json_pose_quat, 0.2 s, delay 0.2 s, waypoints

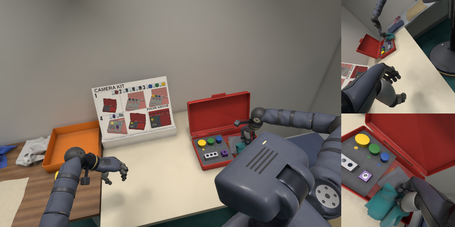R 503 -371 79, -39 7 -92, 90 -18 -39, 0, tips 16 47 122, 22 59 127, 4 55 125, -13 49 122, -28 51 109. L 524 304 173, 0 0 -100, 2 100 0, 41, tips 15 -19 124, 21 -75 125, 4 -75 125, -13 -74 122, -27 -77 110. Base. Camera -77 249 977, 72 -26 -64, -39 -92 -7
{"right": {"position": [0.503, -0.371, 0.079], "rotation": [0.153, -0.756, -0.623, 0.131], "gripper": 0.000, "thumb": [0.016, 0.047, 0.122], "index": [0.022, 0.059, 0.127], "middle": [0.004, 0.055, 0.125], "ring": [-0.013, 0.049, 0.122], "little": [-0.028, 0.051, 0.109]}, "left": {"position": [0.524, 0.304, 0.173], "rotation": [0.001, 0.012, 1.000, 0.000], "gripper": 0.041, "thumb": [0.015, -0.019, 0.124], "index": [0.021, -0.075, 0.125], "middle": [0.004, -0.075, 0.125], "ring": [-0.013, -0.074, 0.122], "little": [-0.027, -0.077, 0.110]}, "base": [0.000, 0.000, 0.000]}

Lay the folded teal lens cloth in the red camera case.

{"right": {"position": [0.532, -0.378, 0.079], "rotation": [0.144, -0.759, -0.622, 0.127], "thumb": [0.019, 0.072, 0.108], "index": [0.019, 0.036, 0.116], "middle": [0.004, 0.047, 0.121], "ring": [-0.013, 0.051, 0.122]}, "left": {"position": [0.524, 0.305, 0.173], "rotation": [0.001, 0.014, 1.000, 0.000], "ring": [-0.013, -0.075, 0.122]}}
